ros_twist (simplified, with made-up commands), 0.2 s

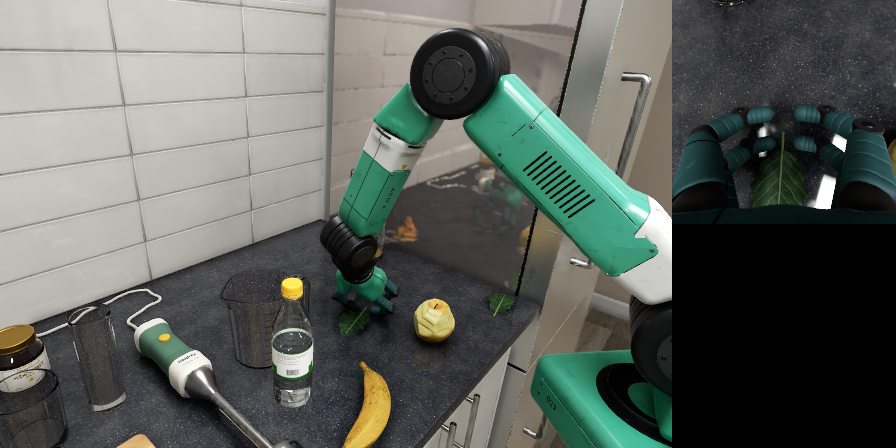R 336 -407 11, -28 -52 -81, -88 48 0, 20, tips 18 -18 131, 18 18 130, -18 18 130, -18 -18 130. Camera 509 338 507, -12 -91 -39, -99 12 3

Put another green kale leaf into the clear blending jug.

twist: {linear: {x: -0.001, y: 0.001, z: -0.004}, angular: {x: 0.00, y: 0.00, z: 0.00}}
gripper: {position: 0.014}
thumb: {thumb_x: 0.000, thumb_y: 0.032, thumb_z: -0.001}
index: {index_x: 0.000, index_y: -0.024, index_z: 0.002}
middle: {middle_x: 0.000, middle_y: -0.017, middle_z: 0.003}
ring: {ring_x: 0.000, ring_y: 0.020, ring_z: 0.004}
